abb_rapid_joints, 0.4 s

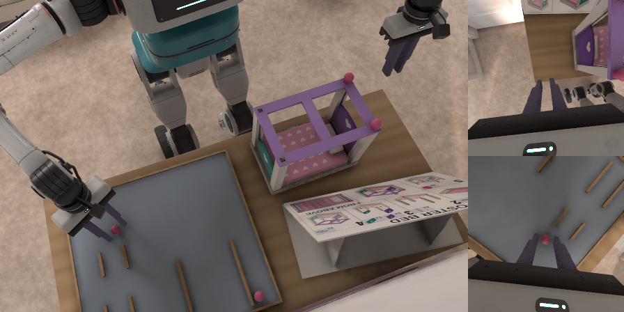R joints 99 71 -104 96 -87 70 -2, 507 -394 32, 22 11 -97, 45 -89 0, 40. L joints 118 70 -101 98 -81 98 -156, 452 400 176, 10 -1 -99, -7 -100 0, 20. Torso joints 298. Base. Camera 823 -191 963, -37 15 -92, 41 91 -1
T_ROB_R: MoveAbsJ [98.6,70.5,-104.2,95.5,-87.4,69.5,-2.1], vmax, fine, tool0;
T_ROB_R: g_MoveTo 39.6;
T_ROB_L: MoveAbsJ [118.0,69.9,-101.0,98.4,-80.7,98.3,-155.5], vmax, fine, tool0;
T_ROB_L: g_MoveTo 19.9;
Set_torso [298.4];
Set_base [0.0,0.0,0.0];

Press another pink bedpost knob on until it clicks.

T_ROB_R: MoveAbsJ [98.0,70.4,-104.3,95.3,-87.4,68.7,-2.3], vmax, fine, tool0;
Set_base [-0.1,-0.1,0.0];
